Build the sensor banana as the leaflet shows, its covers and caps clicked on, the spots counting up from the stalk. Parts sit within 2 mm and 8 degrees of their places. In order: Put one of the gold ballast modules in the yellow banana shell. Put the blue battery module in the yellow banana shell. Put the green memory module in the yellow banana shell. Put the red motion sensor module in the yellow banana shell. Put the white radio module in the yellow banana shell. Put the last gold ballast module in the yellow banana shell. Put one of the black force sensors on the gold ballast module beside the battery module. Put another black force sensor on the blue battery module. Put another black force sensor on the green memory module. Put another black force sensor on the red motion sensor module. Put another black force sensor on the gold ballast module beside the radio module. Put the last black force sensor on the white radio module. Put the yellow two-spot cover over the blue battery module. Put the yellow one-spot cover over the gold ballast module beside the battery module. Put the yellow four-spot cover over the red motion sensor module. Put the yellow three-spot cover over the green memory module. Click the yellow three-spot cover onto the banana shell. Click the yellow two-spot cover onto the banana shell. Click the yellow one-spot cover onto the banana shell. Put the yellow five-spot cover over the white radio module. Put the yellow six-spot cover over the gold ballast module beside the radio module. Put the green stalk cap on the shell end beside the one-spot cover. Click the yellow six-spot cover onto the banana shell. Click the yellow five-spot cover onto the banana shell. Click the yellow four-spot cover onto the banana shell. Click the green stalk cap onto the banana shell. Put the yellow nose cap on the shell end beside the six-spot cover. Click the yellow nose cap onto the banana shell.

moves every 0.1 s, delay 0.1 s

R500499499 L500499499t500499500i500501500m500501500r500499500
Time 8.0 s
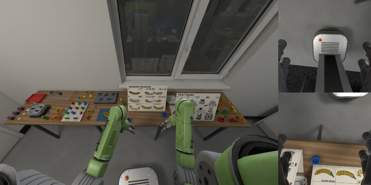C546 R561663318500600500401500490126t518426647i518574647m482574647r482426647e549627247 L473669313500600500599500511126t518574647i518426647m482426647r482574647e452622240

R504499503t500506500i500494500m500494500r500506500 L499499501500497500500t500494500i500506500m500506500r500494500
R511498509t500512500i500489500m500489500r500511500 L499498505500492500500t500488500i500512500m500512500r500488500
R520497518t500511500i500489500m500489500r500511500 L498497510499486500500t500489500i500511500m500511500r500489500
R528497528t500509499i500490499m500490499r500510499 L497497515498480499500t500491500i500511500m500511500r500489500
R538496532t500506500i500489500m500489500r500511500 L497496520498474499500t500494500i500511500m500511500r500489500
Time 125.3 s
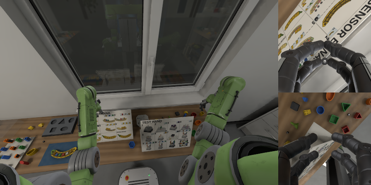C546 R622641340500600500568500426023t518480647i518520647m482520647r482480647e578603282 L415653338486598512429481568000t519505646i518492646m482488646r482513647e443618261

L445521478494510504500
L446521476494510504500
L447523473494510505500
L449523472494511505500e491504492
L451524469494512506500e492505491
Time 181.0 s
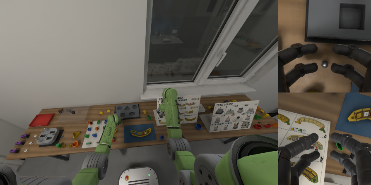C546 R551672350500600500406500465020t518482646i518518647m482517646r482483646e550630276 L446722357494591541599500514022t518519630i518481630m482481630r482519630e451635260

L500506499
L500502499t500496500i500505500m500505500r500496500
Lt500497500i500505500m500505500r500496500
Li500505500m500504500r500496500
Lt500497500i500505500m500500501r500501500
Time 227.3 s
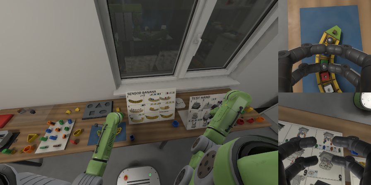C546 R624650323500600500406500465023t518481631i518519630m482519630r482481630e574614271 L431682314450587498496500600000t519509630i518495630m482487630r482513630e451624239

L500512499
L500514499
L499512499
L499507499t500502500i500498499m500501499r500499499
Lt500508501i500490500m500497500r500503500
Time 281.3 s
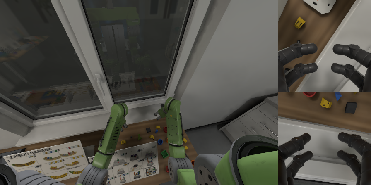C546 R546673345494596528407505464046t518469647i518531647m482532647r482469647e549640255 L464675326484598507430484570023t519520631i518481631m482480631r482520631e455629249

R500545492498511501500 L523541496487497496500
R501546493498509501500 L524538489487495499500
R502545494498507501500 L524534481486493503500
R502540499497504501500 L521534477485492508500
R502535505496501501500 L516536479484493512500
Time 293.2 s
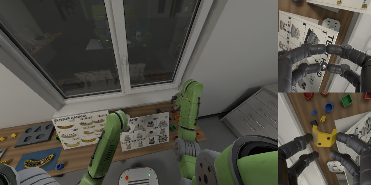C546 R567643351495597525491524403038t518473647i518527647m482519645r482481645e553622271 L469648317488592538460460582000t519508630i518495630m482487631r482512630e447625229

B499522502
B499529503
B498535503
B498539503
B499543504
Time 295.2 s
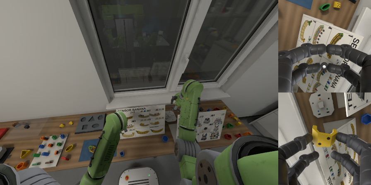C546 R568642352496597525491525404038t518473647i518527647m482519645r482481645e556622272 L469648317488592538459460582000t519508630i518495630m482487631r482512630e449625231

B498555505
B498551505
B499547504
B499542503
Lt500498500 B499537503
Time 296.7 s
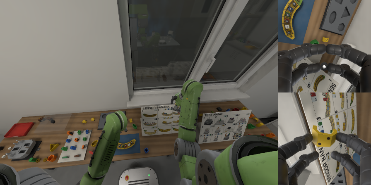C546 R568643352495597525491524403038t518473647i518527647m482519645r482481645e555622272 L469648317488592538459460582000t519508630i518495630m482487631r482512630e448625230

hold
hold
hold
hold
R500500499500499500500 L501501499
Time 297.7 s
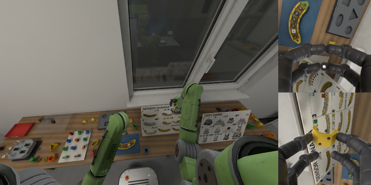C546 R567650348488597519515520403038t518473646i518527647m482519645r482481645e556622270 L470660315486595527463470588000t519508630i518495630m482487631r482512630e449627232

R495532482496469502500 L504543489486503507500
R493534480496468502500 L504545488486504508500
R492535480496469502500 L505545488486504510500
R492532482497472501500 L505545487487503512500
R493528483498476500500 L505545487488503513500
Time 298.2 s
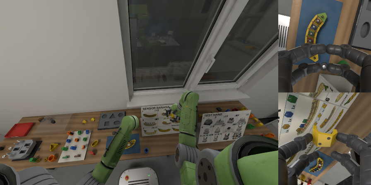C546 R563668338479598501565515426038t518473646i518527647m482519645r482481645e555623265 L472685308469595502473489596000t519508630i518495630m482487631r482512630e453629240

R494521487498482500500 L505545488490503512500
R496513491499488500500 L504544489492503511500
R498506495 L503540491494502509500
R499502498500499500500 L502534494495502506500
L501526496
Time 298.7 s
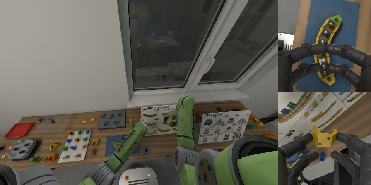C546 R561676334479598495578514440038t518473646i518527647m482519645r482481645e554624263 L474707303450586489478499598000t519508630i518495630m482487631r482512630e461634249

L501517497500501500500
R499498499500500500500 L500508498
hold
hold
hold
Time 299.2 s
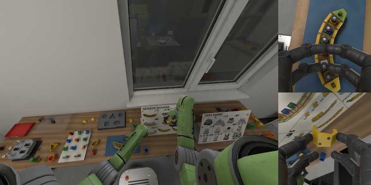C546 R561675334479598495578514440038t518473646i518527647m482519645r482481645e554624264 L474712302450586490479500598000t519508630i518495630m482487631r482512630e462636250

hold
L499504499500499500500
L499509499
L500510500
L500510499
L500509499
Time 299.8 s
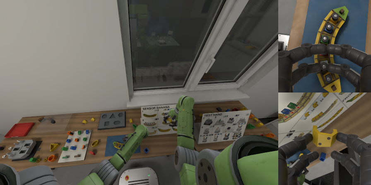C546 R561675334479598495578514440038t518473646i518527647m482519645r482481645e554624263 L474716303449586489478500598000t519508630i518495630m482487631r482512630e463637251

L499508498
Lt500502500i500498499m500501499r500499499
L499501499t500508501i500490500m500497500r500504500
Lt500512502i500485500m500494500r500507500
Lt500509501m500494501r500507501
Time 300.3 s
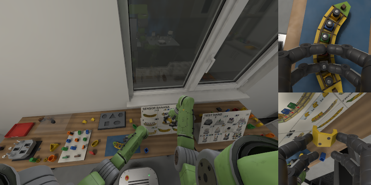C546 R561675334479598495578514440038t518473646i518527647m482519645r482481645e554624264 L474719302450586489478500598008t519513631i518490630m482486630r482514630e463637251

Lt500504499m500496500r500506501
Li500498500r500502500
hold
hold
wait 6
R490499499500495500500 L499491500
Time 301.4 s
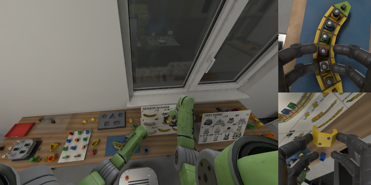C546 R561675334479598495578514440038t518473646i518527647m482519645r482481645e554624263 L474719302450586489478500598023t519520630i518481630m482481630r482520630e463637251

R479498500499489499500 L497482503500501499500
R469498501499484498500 L491474510500505498500
R461497501500481498500 L484471519500510497500
R456497500500478499500 L476473530500515494500
R454498499499477499500 L469478538500520493500
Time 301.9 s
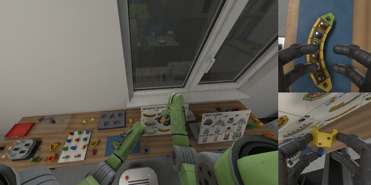C546 R544675335485598488594511467038t518473646i518527647m482519645r482481645e550622266 L468706311454589496493500600023t519520630i518481630m482481630r482520630e458634248

R452499498499475498500 L464484542500524492500
R450499496500474498500 L461489543499526492500
R448500493500473498500 L459493540499528493500
R446502490500472499500 L458495538499529493500
R445504484501471499500 L456498533498530493500
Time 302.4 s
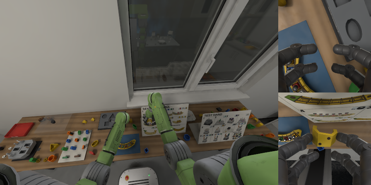C546 R517675332497598482598506516038t518473646i518527647m482519645r482481645e541619269 L447701334471595512541501591023t519520630i518481630m482481630r482520630e453633251

R446507478501470499500 L456499529497531494500
R451512470501471499500 L457500526497531495500
R455516464501472499500 L458502524497530496500
R458520461501472500500 L459503521497529497500
R460523463501471500500 L460504518498529498500
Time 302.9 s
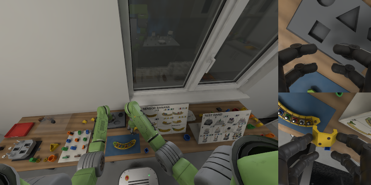C546 R491683315510598486575502566038t518473646i518527647m482519645r482481645e533622264 L424702349489598516584500555023t519520630i518481630m482481630r482520630e446630263

R462525469500471500500 L464504514498528499500
R463526475500470499500 L467505510499526500500
R465527481500470499500 L471506506499523500500
R467529486499471499500 L475506504500520500500
R472531489500474500500 L482504502501515500500
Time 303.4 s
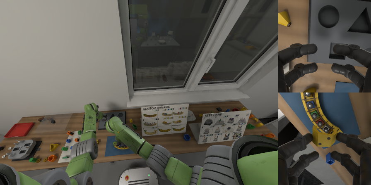C546 R471698303520598494527500596038t518473646i518527647m482519645r482481645e521624264 L407705354498599517599500511023t519520630i518481630m482481630r482520630e436626274

R478531492500479500500 L489502500501510500500
R488527495500487501500 L495500499500506501500
R495519498500494502500 L499499499
R500510499
R502503500501500501500
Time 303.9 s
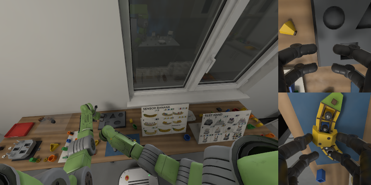C546 R464710301521598498505501600038t518473646i518527647m482519645r482481645e515626265 L404706354500599517600500500023t519520630i518481630m482481630r482520630e434625275

hold
hold
hold
hold
R502499500 L502499499
R503499500 L503498499
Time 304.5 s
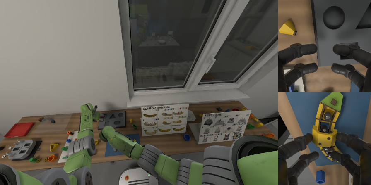C546 R464710301521598499505500600038t518473646i518527647m482519645r482481645e515626264 L404706354500599517600500501023t519520630i518481630m482481630r482520630e434625275

hold
hold
hold
Lt500500501r500500501
Lt500505506i500495506m500495506r500505506
Lt500517513i500479515m500479515r500520515
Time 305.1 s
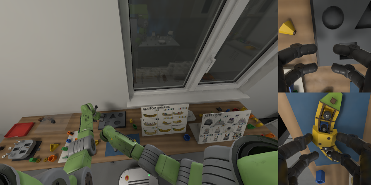C546 R464710301521598499505500600038t518473646i518527647m482519645r482481645e515626264 L404706354500599517600500501026t519521632i518479632m482479632r482521632e434625275

Lt500536516i500460517m500460517r500540516
Lt500541510i500455509m500456509r500544509
Lt500531503i500471502m500471502r500529502
Lt500519498i500483498m500483498r500517498
hold
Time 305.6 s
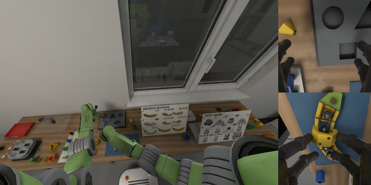C546 R464710301521598499505500600038t518473646i518527647m482519645r482481645e515626264 L404706354500599517600500501124t519570648i518430648m482430648r482570647e434625275

hold
R501505499 Lt500497500i500502500m500502500r500498500
R500510499500501501500 Lt500487500i500508500m500508500r500492500
R500511499 Lt500486500i500511500m500511500r500488500
R501510500 Li500510499m500510499r500489499
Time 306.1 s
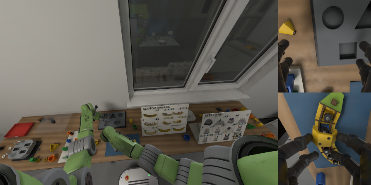C546 R464714301520598499506500600038t518473646i518527647m482519645r482481645e514627265 L404706354500599517600500501112t519562647i518434647m482434647r482566647e434625275

R502510499 Lt500495500i500510500m500510500r500489500
R501508499t500505499i500493499 Lt500496500i500511500m500511500r500489500
R501505499501500500500t500502500i500498500 Lt500496500i500512500m500511500r500488500
Rt500499500i500501500m500501500r500499500 Lt500495500i500511500m500511500r500489500
Rt500499500i500501500m500502500r500498500 Lt500493500i500511500m500511500r500488500
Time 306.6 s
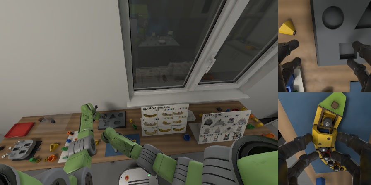C546 R464717301521598499506499600040t518472647i518528647m482519645r482481645e514628265 L404706354500599517600500501087t519554647i518451647m482451647r482548647e434625275

Rt500498500i500502500m500503500r500497500 Lt500492500i500512500m500511500r500488500
Rt500497500i500502500m500503500r500497500 Lt500492500i500512500m500511500r500488500
Rt500495500i500505500m500507501r500493501 Lt500492500i500505500m500505500r500495500
Rt500497500i500503500m500509501r500491501 Lt500491500i500505500m500505500r500496500
Rm500508501r500492501 Lt500490500m500504500
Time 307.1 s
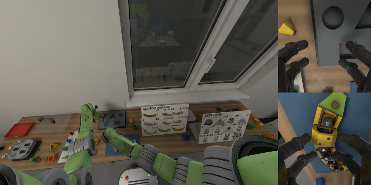C546 R464718301521598499506499600049t518468647i518532647m482526646r482474646e514628265 L404706354500599517600500501061t519541647i518464647m482463647r482535647e434625275

Rm500506501r500494501 Lt500499500i500505499m500505499r500495499
Lt500496499i500511498m500511498r500490498
Lt500499500i500501500m500501500r500499500
Lt500494500i500503500m500504500r500497500
Lt500498500i500495501m500496501r500505501
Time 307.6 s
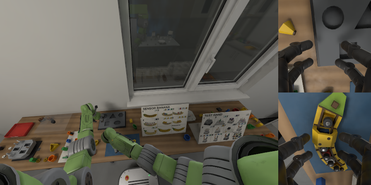C546 R464718301521598499506499600049t518468647i518533647m482532646r482468646e514628265 L404706354500599517600500501048t519534647i518470646m482470646r482529646e434625275

hold
R501497499
R501489499500501500500
R503480500500502500500
R510468504500508501500
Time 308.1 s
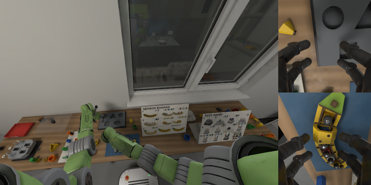C546 R465713301520598499508499600049t518468647i518533647m482532646r482468646e515627264 L404706354500599517600500501050t519533646i518467647m482468647r482533647e434625275

R519460507500515502500
R529462511500524503500
R537469514500531503500
R541475516501533502500
R542478517502533502500
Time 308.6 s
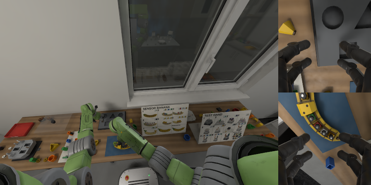C546 R480695308512599493551500586049t518468647i518533647m482532646r482468646e530626261 L404706354500599517600500501050t519533646i518467647m482467647r482533647e434625275

R541480516502533502500
R539482515502531501500
R537483514502529501500
R535484513502527501500
R533487511502524500500
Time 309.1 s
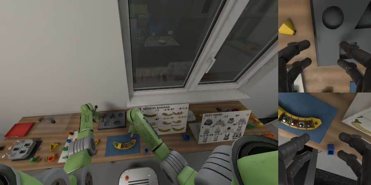C546 R500685316502600492589501545049t518468647i518533647m482532646r482468646e541626257 L404706354500599517600500501050t519533646i518467647m482467647r482533647e434625275

R529488509502522499500
R522491507502517499500
R516493505501512500500
R509496502500506500500
hold
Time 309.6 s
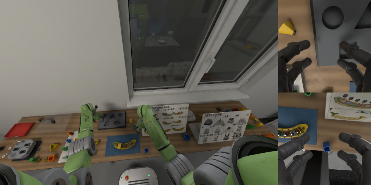C546 R510680320500600494598501518049t518468647i518533647m482532646r482468646e544626255 L404706354500599517600500501050t519533646i518467647m482467647r482533647e434625275

hold
hold
B500502499
B500510497
B500521495
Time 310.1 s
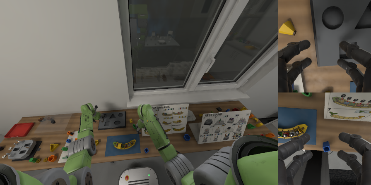C546 R509680320500600494598501518049t518468647i518533647m482532646r482468646e543626255 L403706354499599517600501501050t519533646i518467647m482467647r482533647e432625275

B500531492
B499539490
B499547488
B500553486
B500556485
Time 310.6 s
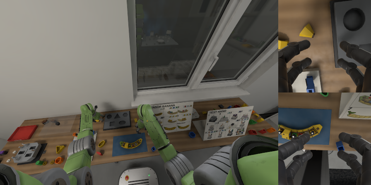C546 R510680320500600494598501519049t518468647i518533647m482532646r482468646e544626255 L403706354499599517600500501050t519533646i518467647m482467647r482533647e433625275

B500556485
B500554486
B500551487
B500545488
B500538489
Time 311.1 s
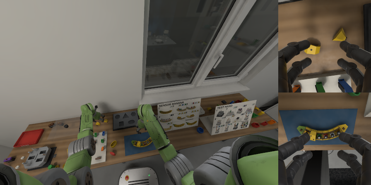C546 R511680320501600494598500519049t518468647i518533647m482532646r482468646e545626255 L404706354500599517600500501050t519533646i518467647m482467647r482533647e435625275

B499530492
B499520495
B500509498
hold
hold
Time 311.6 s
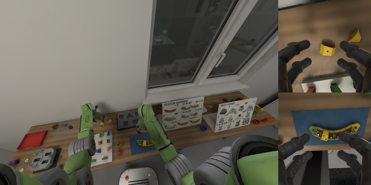C546 R511680320501600494598500518049t518468647i518533647m482532646r482468646e546626255 L405706355500599517600500501050t519533646i518467647m482467647r482533647e435625275

hold
hold
hold
hold
hold
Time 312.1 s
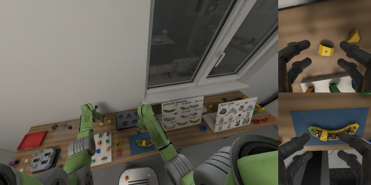C546 R510680320501600494598500519049t518468647i518533647m482532646r482468646e544626255 L404706354500599517600500501050t519533646i518467647m482467647r482533647e434625275

hold
hold
R505500504501505499500t500505500i500495500m500496500r500504500 L503506500
R508500509502511498500i500494500m500495500r500505500 L504514500
R512500514503516497500t500505500i500494500m500495500r500505500 L504519500500499500500
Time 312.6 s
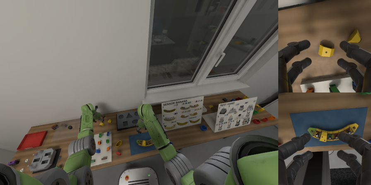C546 R511681322502600495599499511042t518471647i518529647m482529647r482471646e544626256 L404709355500599517600500501050t519533646i518467647m482467647r482533647e433625276

R515499518504521496500t500504500i500495500m500495500r500505500 L504521500501499500500
R520499520504525495500t500504499i500494498m500495499r500505499 L504521499
R524499520504528495500t500502500i500498500m500498500r500501500 L502519499
R527499518504530494500r500501500 L501517499
R530498516503530493500r500500501 L501514499t500498500i500503500m500503500r500497500e498504505
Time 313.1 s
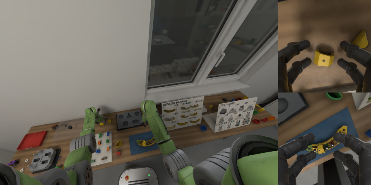C546 R523680333509600499592491462032t518476646i518524647m482524646r482476646e543627261 L405721355500598517600500502050t519533646i518467647m482467647r482533647e433627279

R532498512503530493500 L501508499t500496500i500505500m500505500r500495500
R534497509503531493500 L501503499t500496500i500505500m500505500r500495500
R537496505502531493500 Lt500496500i500505500m500505500r500495500
R540495502501530493500 Lt500496500i500505500m500504500r500495500
R543495498500530493500 Lt500496500m500501500r500500499
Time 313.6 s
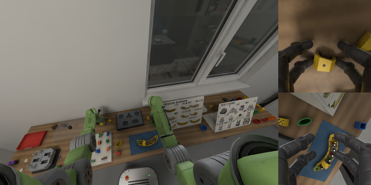C546 R543678338520598494554484418032t518476647i518524647m482525646r482476647e545626266 L406722355499598518600500502038t519528646i518474647m482472647r482528647e433627279

R546494494500530493500 Lt500498500i500504499m500506499r500495499
R549494489500530493500 Lt500497499i500507498m500510497r500491498
R552493485500530493500 L500498499
R552492481500528493500 L500491499
R552492477499526493500 L501482499
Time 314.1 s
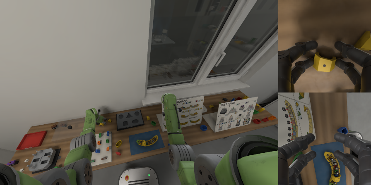C546 R570674331525595481499481402032t518476647i518524647m482525646r482476647e550624266 L405721354499598518600500502027t519524645i518481645m482474646r482528647e433627278

R548493476499523494500 L502476499r500491498
R543493477499519495500 L503474499
R538494479499516495500e508489498 L508473499e506504492
R533494481499513496500 L513473498e508505491
R525495484499510497500 L513478498e507502493
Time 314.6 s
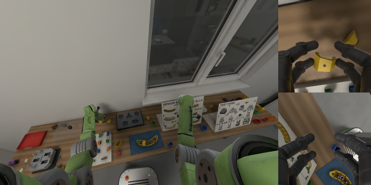C546 R593671320524593471463481409032t518476647i518524647m482525646r482476647e555621264 L409708354499598518600500502026t519523645i518482645m482474646r482528647e436629273

R518497488499507497500 L511484498
R509499493 L507492498
R502499498
hold
hold
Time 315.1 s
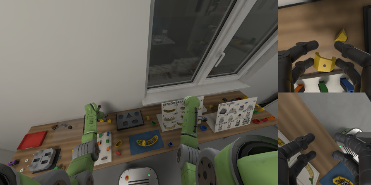C546 R597671317524592469457481412032t518476647i518524647m482525646r482476647e556621264 L412704354499598518600500502026t519523645i518482645m482474646r482528647e438629271

L500499499
hold
R500499498
hold
hold
hold
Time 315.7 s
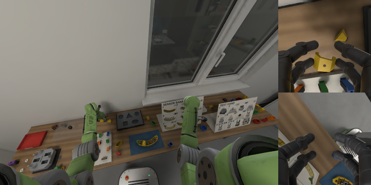C546 R597671317525592469457482412032t518476647i518524647m482525646r482476647e556620264 L412704354499598518600500502026t519523645i518482645m482474646r482528647e438629271

L508500497500496500500
L517499495500493500500
R500500498 L526499493500490500500
L531499491500488500500
L535499489500486500500
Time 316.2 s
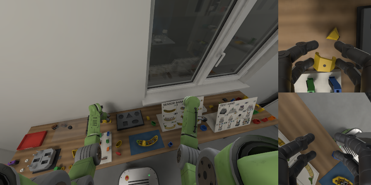C546 R597671317525592469457481412032t518476647i518524647m482525646r482476647e556621264 L422704352497598517599500516026t519523645i518482645m482474646r482528647e443632266

L537500488500485500500
L539500488500484499500
L541500487500483499500
L544500484500481500500
L546500481500479500500
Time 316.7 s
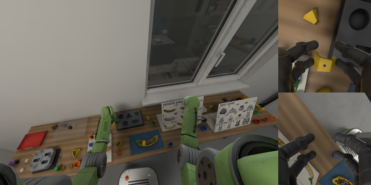C546 R597671317525592469457481412032t518476647i518524647m482525646r482476647e556621264 L444704345491598516588500547026t519523645i518482645m482474646r482528647e450635258

L548500478500477499500
L549500475500476499500
L548500471500474499500
L546501468500472499500
L545501464500471499500
